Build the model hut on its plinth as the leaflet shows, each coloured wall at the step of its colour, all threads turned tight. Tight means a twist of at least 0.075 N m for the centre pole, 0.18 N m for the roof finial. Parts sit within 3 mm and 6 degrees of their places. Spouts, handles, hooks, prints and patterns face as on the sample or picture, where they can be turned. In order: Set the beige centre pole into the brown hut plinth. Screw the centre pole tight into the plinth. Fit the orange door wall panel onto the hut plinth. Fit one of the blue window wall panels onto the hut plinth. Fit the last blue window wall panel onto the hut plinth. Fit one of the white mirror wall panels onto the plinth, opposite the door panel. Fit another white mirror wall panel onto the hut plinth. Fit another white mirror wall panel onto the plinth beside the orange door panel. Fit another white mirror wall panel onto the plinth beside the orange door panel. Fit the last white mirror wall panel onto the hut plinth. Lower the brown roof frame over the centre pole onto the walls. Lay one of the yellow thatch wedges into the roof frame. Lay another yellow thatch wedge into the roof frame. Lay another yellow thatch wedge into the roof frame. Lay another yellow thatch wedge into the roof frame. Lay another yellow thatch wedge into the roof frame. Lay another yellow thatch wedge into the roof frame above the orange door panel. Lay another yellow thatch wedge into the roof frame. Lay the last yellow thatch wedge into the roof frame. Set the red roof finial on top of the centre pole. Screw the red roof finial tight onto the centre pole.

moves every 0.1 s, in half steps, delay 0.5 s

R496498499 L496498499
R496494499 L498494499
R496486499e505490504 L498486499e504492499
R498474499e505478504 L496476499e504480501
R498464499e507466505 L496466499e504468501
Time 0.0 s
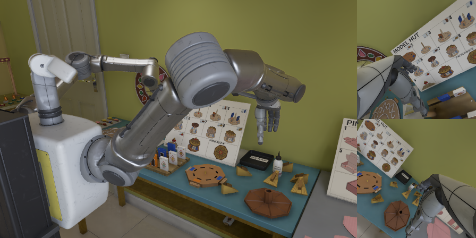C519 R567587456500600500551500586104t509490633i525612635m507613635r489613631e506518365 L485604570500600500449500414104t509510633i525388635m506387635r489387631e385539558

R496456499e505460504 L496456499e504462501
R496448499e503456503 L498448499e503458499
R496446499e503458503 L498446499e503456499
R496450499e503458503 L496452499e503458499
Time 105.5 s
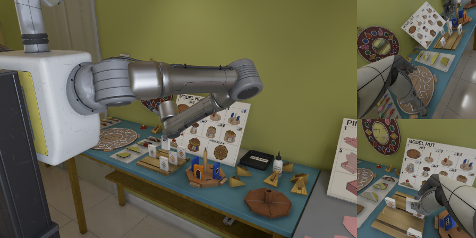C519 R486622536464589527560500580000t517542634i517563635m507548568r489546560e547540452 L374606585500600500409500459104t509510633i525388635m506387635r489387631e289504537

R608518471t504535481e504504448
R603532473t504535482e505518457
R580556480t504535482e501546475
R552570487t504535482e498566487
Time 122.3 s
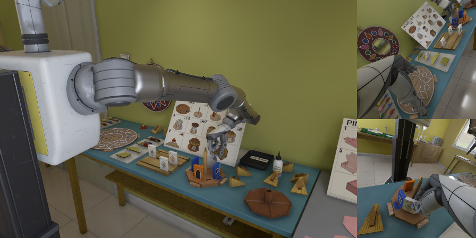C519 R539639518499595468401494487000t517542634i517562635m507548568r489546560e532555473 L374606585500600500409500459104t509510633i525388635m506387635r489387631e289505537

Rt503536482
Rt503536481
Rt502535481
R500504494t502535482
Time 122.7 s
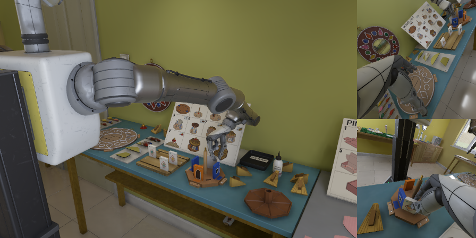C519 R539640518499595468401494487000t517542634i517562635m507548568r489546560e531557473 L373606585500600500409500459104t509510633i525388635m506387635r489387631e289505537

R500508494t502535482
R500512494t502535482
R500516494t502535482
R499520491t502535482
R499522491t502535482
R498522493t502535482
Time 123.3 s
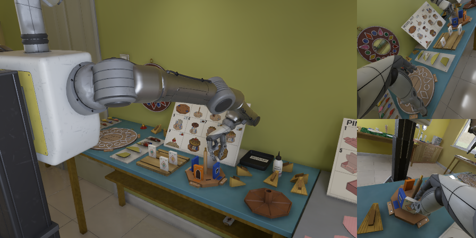C519 R539640518499595468401494487000t517542634i517562635m507548568r489546560e531557474 L373606585500600500409500459104t509510633i525388635m506387635r489387631e289505537

R500522494t504536481i507465480
R501524492t504536481
Rt504535481
R499522491500500500500t504535481
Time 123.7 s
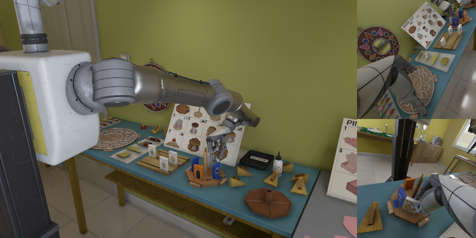C519 R539642518499595468401494487000t517542634i517562635m507548568r489546560e529559474 L373606585500600500409500459104t509510633i525388635m506387635r489387631e289505537

R499518491t504535481
R498512493t504535482
R498508493t504535482
R498506493t504535482
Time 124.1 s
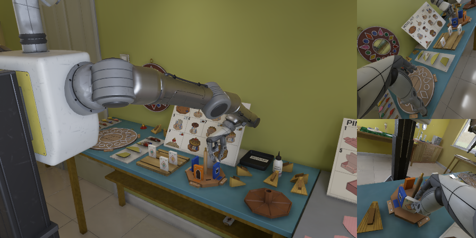C519 R539642518499595468401494487000t517543633i518563635m507548568r489546560e528562475 L373606584500600500409500459104t509510633i525388635m506387635r489387631e289505538

Rt505535481
Rt505535481
Rt505535481
Rt505535481
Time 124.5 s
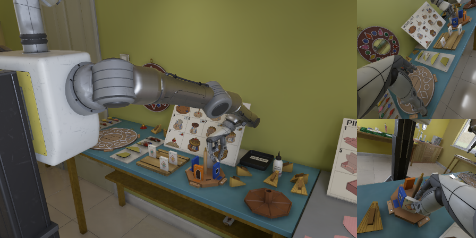C519 R539642518498595468401494487000t517543633i518563635m507548568r489546560e528561474 L373606585500600500409500459104t509510633i525388635m506387635r489387631e289505538

Rt503527487i505472487
Rt501510497i501490497
Rt500499500i501500500
Ri501501500
hold
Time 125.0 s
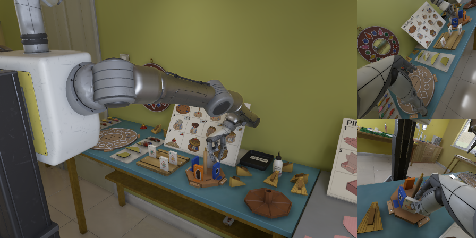C519 R539642518499595468401494487000t517542633i517563635m507548568r489546560e529560474 L373606585500600500409500459104t509510633i525388635m506387635r489387631e289505537

Rt500500499i500500499
Rt499498500i499502500
Rt499491500i499506500m500499503r500499503
Rt498490500i498507500m500499506r500499506
R499498496t499493501i499504500m500499505r500499507
Ri499500500m499500508r500499506
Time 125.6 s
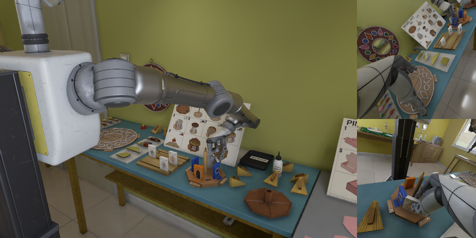C519 R539643518499595468401494487000t517541634i518565635m507548568r489546560e529560474 L374606585500600500409500459104t509510633i525388635m506387635r489387631e289505537

Ri500498500r500498505
Rt500501500m500500505
hold
R498494495r500500501
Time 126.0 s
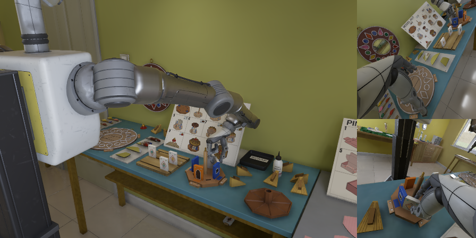C519 R539643518499595468401494487010t516533633i517571635m507547571r489545563e529560474 L373606585500600500409500459104t509510633i525388635m506387635r489387631e289505537

R498482495
R498464495m499500501
R499444496
R497428497
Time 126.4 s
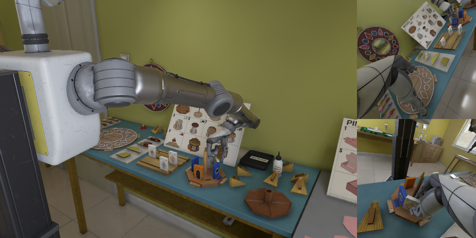C519 R539643518499595468401494487012t515531634i516571635m507547579r489543570e529560474 L374606585500600500409500459104t509510633i525388635m506387635r489387631e289505537

R485420501506494502500
R469424508512486502500e517422489
R440458519524472504500e507436498
R413494528535460508500e501466504
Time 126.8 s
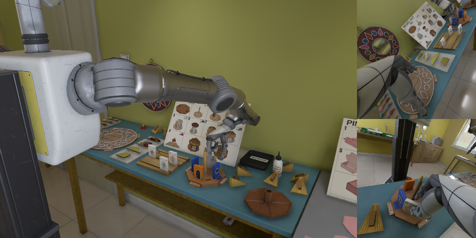C519 R539638517499595468401494487011t515531634i516571635m507547580r489543571e532556473 L374606585500600500409500459104t509510633i525388635m506387635r489387631e289505537

R401518532538454512500
R404528536537454515500
R407534534536454519500
R409534533535454521500
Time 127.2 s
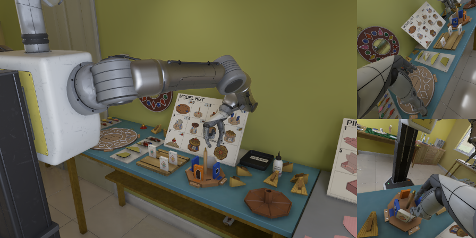C519 R534623519501597475402495479011t515531634i516571635m506547580r489543571e538539469 L374606585500600500409500459104t509510633i525388635m506387635r489387631e289505537

R414532531532458522500
R427530527526464522500
R446524521519472518500
R464518512513482511500
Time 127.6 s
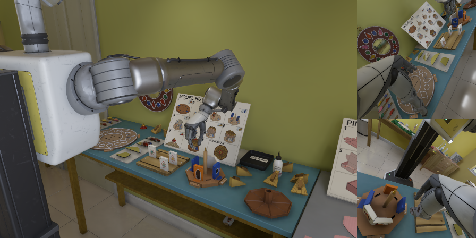C519 R516626527497600498413497450011t515531634i516571635m506547580r489543571e537535471 L373606585500600500409500459104t509510633i525388635m506387635r489387631e289505537

R483508505506492506500
hold
hold
hold
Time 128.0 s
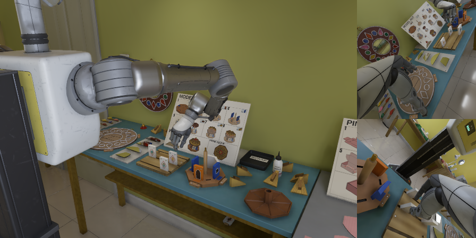C519 R495634536477596518436499424011t515531634i516571635m506547580r489543571e533542475 L373606585500600500409500459104t509510633i525388635m506387635r489387631e289505537

hold
hold
R503498499
hold
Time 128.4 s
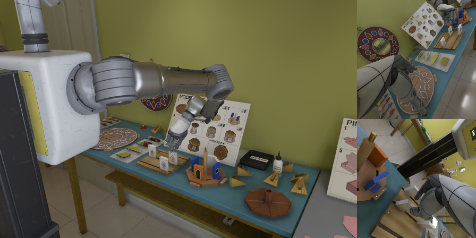C519 R491636537472594520440499420011t515531634i516571635m506547580r489543571e531546477 L373606585500600500409500459104t509510633i525388635m506387635r489387631e289505537

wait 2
R499512496501500498500
R498526495499500496500
R498528495
R499520496
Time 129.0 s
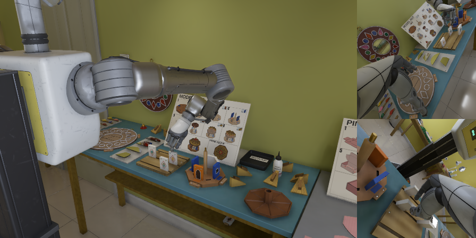C519 R492636537472594520440499420011t515531634i516571635m506547580r489543571e531546477 L373606585500600500409500459104t509510633i525388635m506387635r489387631e289505537

R501512496
hold
hold
hold
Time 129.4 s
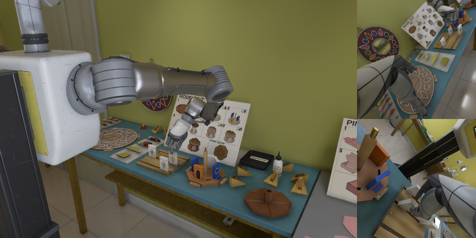C519 R491640537474594520440500420011t515531634i516571635m506547580r489543571e530548477 L373606585500600500409500459104t509510633i525388635m506387635r489387631e289505537

Rt501503500i500497500
Rt501505500i500496500
Ri500496500
Rt500504500i500495500
Rt501504500i501495500
Rt501504500i501495500
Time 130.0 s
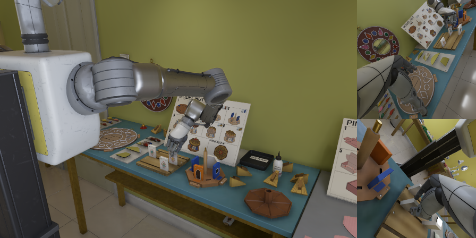C519 R492642537474594520440500420011t515531634i516571635m506547580r489543571e529550478 L373606585500600500409500459104t509510633i525388635m506387635r489387631e289505537

Rt501504500i501495500
Rt501506498i501493498
Rt502521492i503479491m500500497r500500497
Rt504534483i506468482
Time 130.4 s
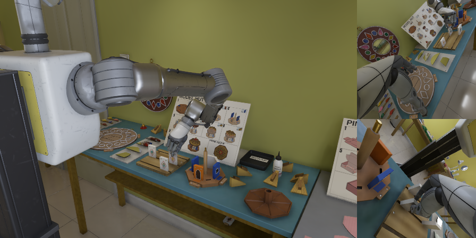C519 R492642537474594520440500420004t516536634i517566635m506547580r489543571e529550478 L373606585500600500409500459104t509510633i525388635m506387635r489387631e289505537

Rt504537481i507466480m501500496r500500497
Rt505537481i508465480m501500497r500500497
Rt504536481i507465480m500500497r500500497
Rt504536481m500500497r500500497
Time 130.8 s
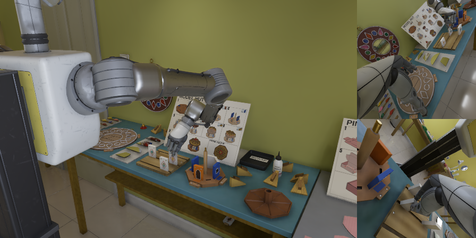C519 R492642537474594520440500420000t517539635i518563636m506547580r489543571e529550478 L373606585500600500409500459104t509510633i525388635m506387635r489387631e289505537

R499490497t504536481m500500497r500501497
R499474497t504536481m500500497r500501497
R507462486502510501500t504536482m500500497r500501497
R518458462502526501500t504536482m500500497r500501498e547462451
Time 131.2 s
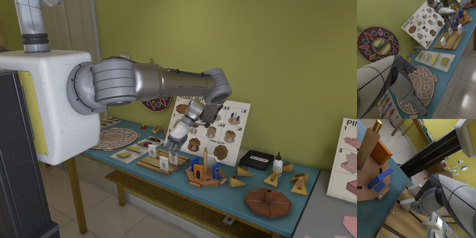C519 R492642537474594520440500420000t517541634i517561635m507547576r489543567e529550478 L373606585500600500409500459104t509510633i525388635m506387635r489387631e289505537

R527456437500544500500t504536481m500500497e567456414
R533456420501556503500t504536481m500501498r500502499e574452384
R536458413501564503500t504536481m500501498e569456368
R536460411501566503500t504536481m500501499e558458362
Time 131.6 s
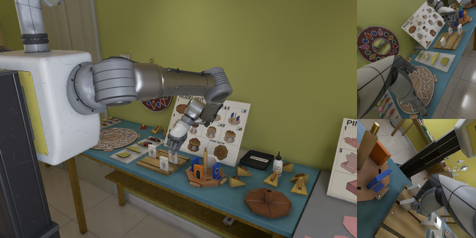C519 R491641537474594520440500420000t517541634i518561635m507547573r489544564e530548478 L373606585500600500409500459104t509510633i525388635m506387635r489387631e289505537

R533474420501560504500t504536482
R525496437501548504500t504536482
R517518459499530502500t504536482
R509530482500514500500t504536482
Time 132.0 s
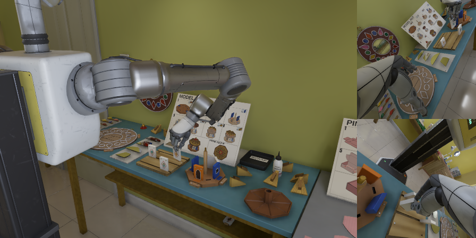C519 R496632528480594526423501436000t517541634i518561635m507547569r489545561e543538460 L373606585500600500409500459104t509510633i525388635m506387635r489387631e289505537

R502526494t504536482
R499512497t504536482
Rt504536481
Rt504536481
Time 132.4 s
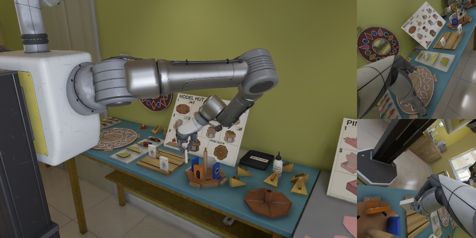C519 R504626510493594534402500480000t517541634i518561635m507549568r489547560e553531433 L373606584500600500409500459104t509510633i525388635m506387635r489387631e289505537

Rt504536482
Rt504536482
Rt504536482
R497498501t504536482
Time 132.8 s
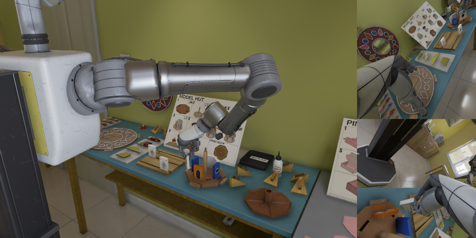C519 R505631508496594534401500487000t517541634i518561635m507549568r489547560e553534431 L374606585500600500409500459104t509510633i525388635m506387635r489387631e289505537

Rt504536482
Rt504536482
Rt504536482
Rt504536482
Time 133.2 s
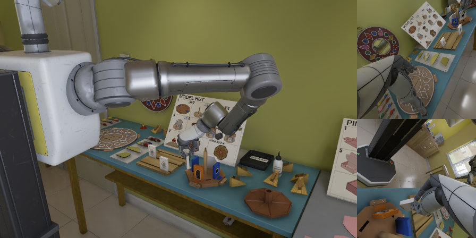C519 R505631508496594534401500486000t517541634i518561635m507549568r489547560e553534431 L374606585500600500409500459104t509510633i525388635m506387635r489387631e289505537

R503502497t504536482
R511514498499500504500t504536482
R520526499t504536482
R523530500499500504500t504536482
R523526500t504536482
R513516498499502502500t504536482
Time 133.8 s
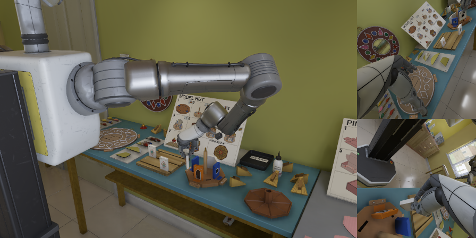C519 R505631508496594534401500486000t517541634i518561635m507549568r489547560e553534431 L374606585500600500409500459104t509510633i525388635m506387635r489387631e289505537

Rt504536482
Rt504536482
Rt504536482
R501498498t504536482
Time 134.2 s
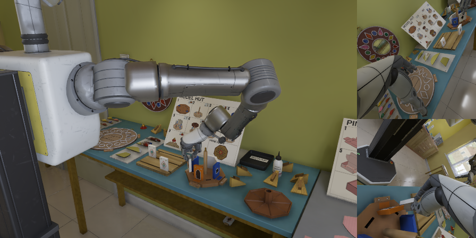C519 R508636509493594533401498486000t517541634i518561635m507549568r489547560e553538431 L374606585500600500409500459104t509510633i525388635m506387635r489387631e289505537

R506498500t504536482
R511498500499500497500t504536482
R511500500t504536482
R508500501t504536482
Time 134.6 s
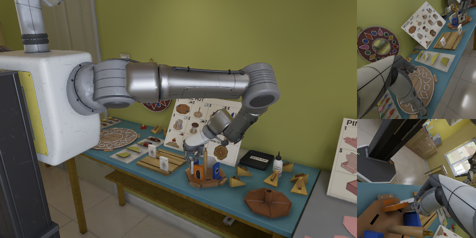C519 R510638509492594533401497487000t517541634i518561635m507549568r489547560e553540431 L374606585500600500409500459104t509510633i525388635m506387635r489387631e289505537

R504500499t504536482
R501502498t504536482
R501506498t504536482
R501508498t504536482
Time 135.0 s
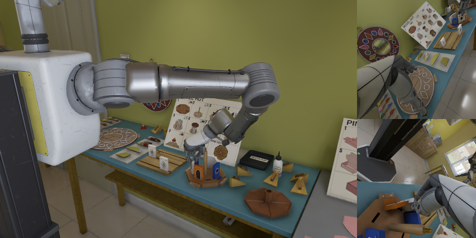C519 R511638509493594532401497487000t517541634i518561635m507549568r489547560e553540431 L374606585500600500409500459104t509510633i525388635m506387635r489387631e289505537

R499508497t504536482
R499506497t504536482
R499504497t504536482
R501506498t504536482
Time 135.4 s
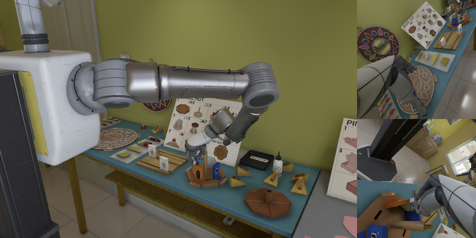C519 R513638509493595532401498487000t517541634i518561635m507549568r489547560e552540432 L374606585500600500409500459104t509510633i525388635m506387635r489387631e289505537

R501508498t504536482
R501506498t504536482
Rt504536482
Rt504536482
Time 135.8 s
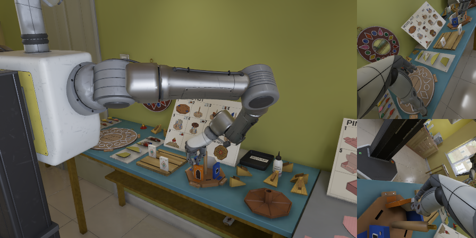C519 R513640509494595532401498487000t517541634i518561635m507549568r489547560e552541432 L374606585500600500409500459104t509510633i525388635m506387635r489387631e289505537

Rt504536482
R501510498t504536482
R500516500t504536482
R501520498t504536482
R501524498t504536482
R501528498t504536481
R503530499t504536481
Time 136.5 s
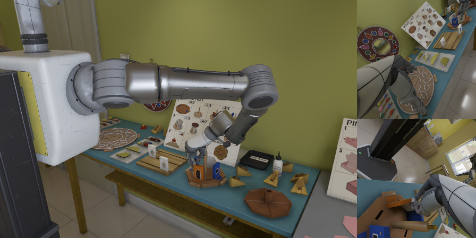C519 R513640509494594532401498487000t517541634i518561635m507549568r489547560e552542432 L373606585500600500409500459104t509510633i525388635m506387635r489387631e289505538

R503532499t504536482
R500532500t504535482
Rt504535482
Rt504535482
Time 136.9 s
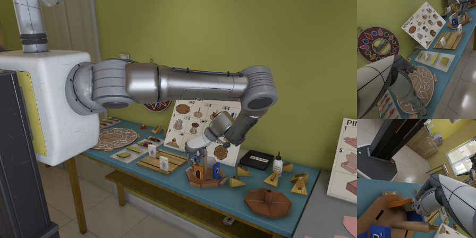C519 R512641509493594532401498487000t517541634i518561635m507549568r489547560e552543432 L373606584500600500409500459104t509510633i525388635m506387635r489387631e289505538

R503520499t504535482
R503516499t504535482
R501512498t504535482
R501510498t504535482
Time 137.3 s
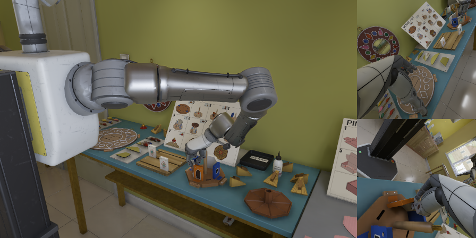C519 R513642509493594533401498487000t517542633i518561635m507549568r489547560e552544433 L373606584500600500409500459104t509510633i525388635m506387635r489387631e289505538

Rt504535482
Rt504535482
Rt504535482
Rt504535482
Rt503528487i505472486
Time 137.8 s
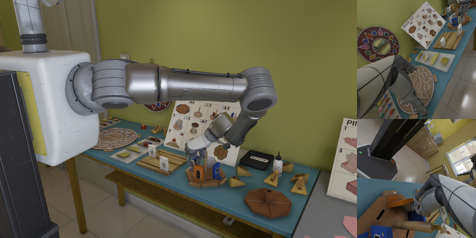C519 R513642509493594532401498487000t517541633i518561635m507549568r489547560e552543432 L373606585500600500409500459104t509510633i525388635m506387635r489387631e289505538

Rt501510497i502490497
Rt500499500i499500500
Ri499500500
Rt500499500i500500499
Ri500500499
Rt500498500i500502500
Rt499492500i500506500m500499503r500499503
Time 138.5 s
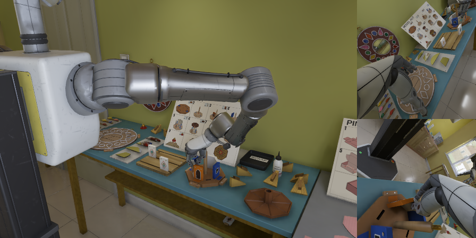C519 R513642509493594532401498487000t517541634i518562636m507549568r489547560e552543432 L373606585500600500409500459104t509510633i525388635m506387635r489387631e289505538

Rt498491500i499507500m500500505r500499506
Rt499495500i499504500m500497505r500499506
Rm500499506r500499505
Rm499501505r500498504
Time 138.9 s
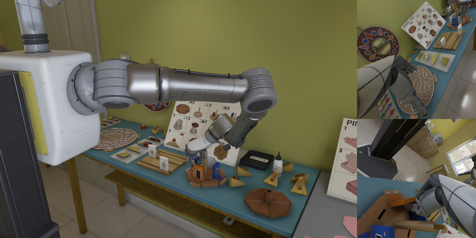C519 R513643509494595532401498487001t517539634i517564635m507549568r489547560e552544433 L374606585500600500409500459104t509510633i525388635m506387635r489387631e289505537

Rm499501504r500498504
hold
R498496499m500500502
R498480499m500500502
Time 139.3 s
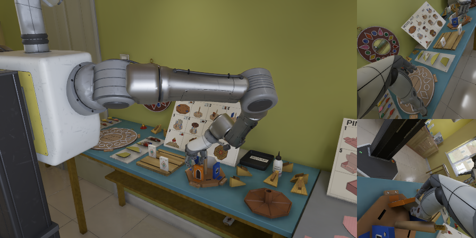C519 R513643509494595532401498487012t515531634i516571635m507546573r489545567e552544433 L374606585500600500409500459104t509510633i525388635m506387635r489387631e289505537

R501462498m500500502
R501442498
R494430500500496500500
R467444514500474500500
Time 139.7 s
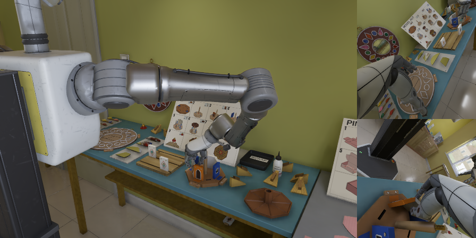C519 R513643509494595532401498487012t515531634i516571635m506547578r489543571e552544433 L374606585500600500409500459104t509510633i525388635m506387635r489387631e289505537

R438472531502452501500e483488583
R419502543502438501500e469512614
R412520545501434498500
R415528542501436498500
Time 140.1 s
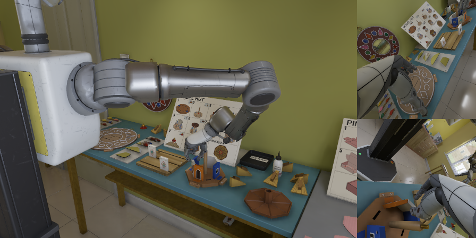C519 R513634509494594532401498487011t515531634i516571635m507547580r489543571e553539431 L374606585500600500409500459104t509510633i525388635m506387635r489387631e289505537

R423524536503440499500
R440520525503456499500
R460514516500472500500
R483508505500486500500
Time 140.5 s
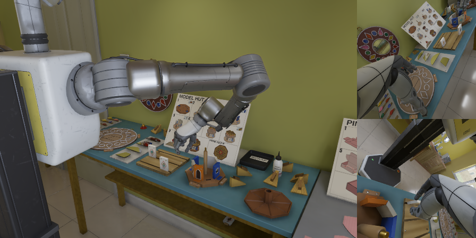C519 R501629515484594530409498458011t515531634i516571635m507547580r489543571e550536445 L374606585500600500409500459104t509510633i525388635m506387635r489387631e289505537

hold
hold
R501498498
R499500497
